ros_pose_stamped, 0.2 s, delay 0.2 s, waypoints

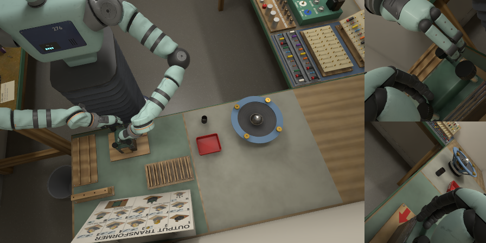R 338 98 138, 0 0 -100, 0 100 0, 32, tips 10 15 105, 20 60 105, 5 59 106. L 419 162 139, 0 0 -100, 0 100 0, 31, tips 12 -19 105, 20 -61 105, 5 -65 106. Base. Camera 779 392 1097, -38 1 -93, 20 98 -7
right_pose: {position: {x: 0.3383, y: 0.0980, z: 0.1380}, orientation: {x: -0.001, y: 1.000, z: 0.001, w: 0.002}}
right_gripper: {position: 0.0323}
right_thumb: {thumb_x: 0.0102, thumb_y: 0.0146, thumb_z: 0.1047}
right_index: {index_x: 0.0202, index_y: 0.0596, index_z: 0.1050}
right_middle: {middle_x: 0.0052, middle_y: 0.0594, middle_z: 0.1055}
left_pose: {position: {x: 0.4191, y: 0.1616, z: 0.1391}, orientation: {x: 0.002, y: -1.000, z: 0.001, w: 0.000}}
left_gripper: {position: 0.0311}
left_thumb: {thumb_x: 0.0124, thumb_y: -0.0191, thumb_z: 0.1045}
left_index: {index_x: 0.0199, index_y: -0.0607, index_z: 0.1054}
left_middle: {middle_x: 0.0047, middle_y: -0.0649, middle_z: 0.1064}
base: {forward: 0.0000, left: 0.0000, turn_left: 0.000}

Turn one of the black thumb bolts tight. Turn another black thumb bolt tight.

right_pose: {position: {x: 0.3508, y: 0.0757, z: 0.1374}, orientation: {x: 0.000, y: 1.000, z: 0.000, w: 0.002}}
right_gripper: {position: 0.0266}
right_thumb: {thumb_x: 0.0132, thumb_y: 0.0196, thumb_z: 0.1046}
right_index: {index_x: 0.0203, index_y: 0.0593, index_z: 0.1046}
right_middle: {middle_x: 0.0054, middle_y: 0.0587, middle_z: 0.1053}
left_pose: {position: {x: 0.4314, y: 0.1395, z: 0.1390}, orientation: {x: 0.004, y: -1.000, z: 0.002, w: 0.002}}
left_gripper: {position: 0.0281}
left_thumb: {thumb_x: 0.0128, thumb_y: -0.0187, thumb_z: 0.1045}
left_index: {index_x: 0.0199, index_y: -0.0587, index_z: 0.1054}
left_middle: {middle_x: 0.0057, middle_y: -0.0579, middle_z: 0.1044}
base: {forward: -0.0005, left: 0.0005, turn_left: 0.001}
